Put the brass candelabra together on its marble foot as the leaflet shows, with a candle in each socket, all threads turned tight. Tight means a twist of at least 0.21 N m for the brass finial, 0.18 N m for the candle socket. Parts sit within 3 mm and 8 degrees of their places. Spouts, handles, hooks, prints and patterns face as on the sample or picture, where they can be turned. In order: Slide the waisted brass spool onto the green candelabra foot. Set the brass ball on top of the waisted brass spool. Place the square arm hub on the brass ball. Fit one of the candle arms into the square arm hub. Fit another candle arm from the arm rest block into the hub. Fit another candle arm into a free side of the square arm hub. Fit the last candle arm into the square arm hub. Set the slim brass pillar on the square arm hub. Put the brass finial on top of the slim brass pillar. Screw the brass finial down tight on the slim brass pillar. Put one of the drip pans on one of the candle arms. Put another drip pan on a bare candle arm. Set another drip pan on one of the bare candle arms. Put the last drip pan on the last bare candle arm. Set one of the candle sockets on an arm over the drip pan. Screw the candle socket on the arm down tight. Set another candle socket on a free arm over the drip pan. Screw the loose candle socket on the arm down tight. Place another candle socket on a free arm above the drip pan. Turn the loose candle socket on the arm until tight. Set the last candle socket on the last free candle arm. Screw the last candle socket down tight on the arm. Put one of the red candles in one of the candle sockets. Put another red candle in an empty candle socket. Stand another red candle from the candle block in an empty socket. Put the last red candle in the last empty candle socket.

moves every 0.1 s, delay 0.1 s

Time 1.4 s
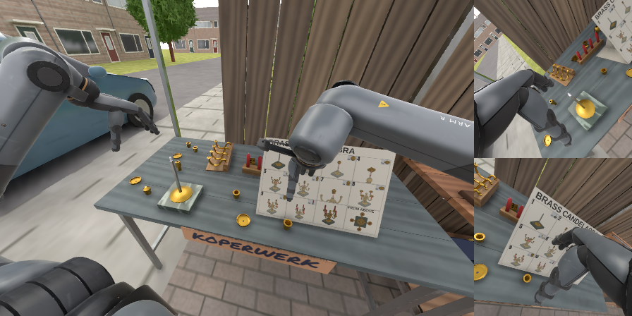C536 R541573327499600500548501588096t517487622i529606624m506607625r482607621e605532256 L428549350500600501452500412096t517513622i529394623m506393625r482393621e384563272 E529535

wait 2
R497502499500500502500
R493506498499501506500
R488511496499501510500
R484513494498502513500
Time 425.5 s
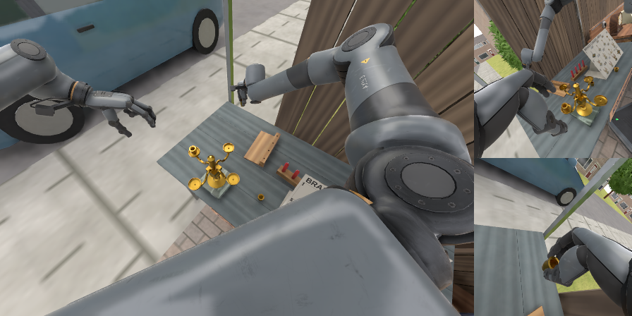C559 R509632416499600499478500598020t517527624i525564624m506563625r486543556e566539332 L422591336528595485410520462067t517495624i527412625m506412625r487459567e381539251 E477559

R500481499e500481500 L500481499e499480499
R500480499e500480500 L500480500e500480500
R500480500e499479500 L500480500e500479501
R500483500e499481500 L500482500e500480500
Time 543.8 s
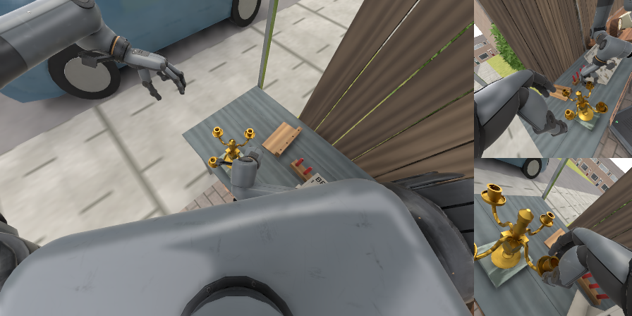C566 R514651314498600502546499589037t517520624i526573625m506573624r487540566e588605261 L445591352524595479404520481067t517495624i527412625m506412625r487459567e387536278 E489566

Re493506483
Re489508473
Re486508469
Re487506474
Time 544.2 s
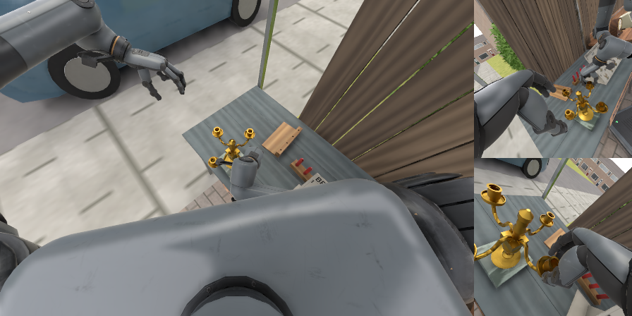C566 R514651314498600502546499589037t517520624i526573625m506573624r487540566e586607255 L445591352524595479404520481067t517495624i527412625m506412625r487459567e387536278 E489566

hold
hold
hold
R500500500501484500500
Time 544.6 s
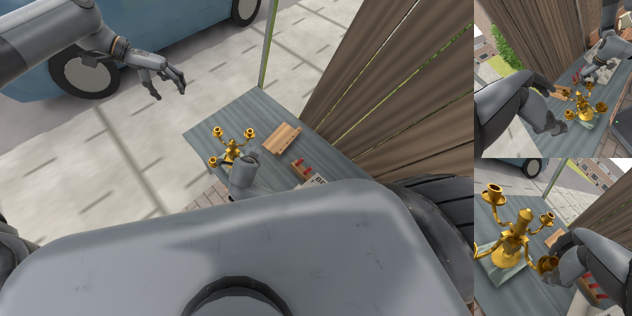C566 R514651314498600502546499589037t517520624i526573625m506573624r487540566e583609248 L445591353524595479404520481067t517495624i527412625m506412625r487459567e387536278 E489566

R501500499501467500500
R502500498501455499500
R502500499501449499500e556457527
R502501499500446500500
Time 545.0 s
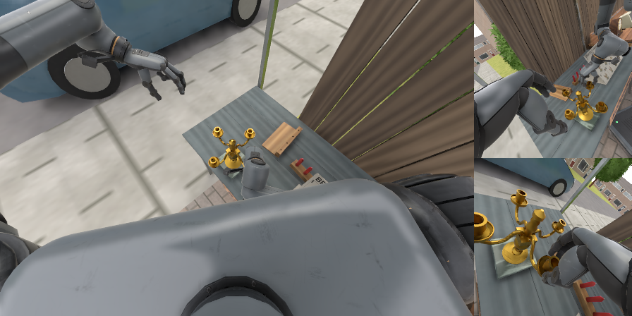C566 R514651314498600503508497600037t517520624i526573625m506573624r487540566e596601252 L445591353524595479404520481067t517495624i527412625m506412625r487459567e388537278 E489566

R502501500500445500500
R501500500500444499500e532442545
R501499499501445499500
R502499500501451499500
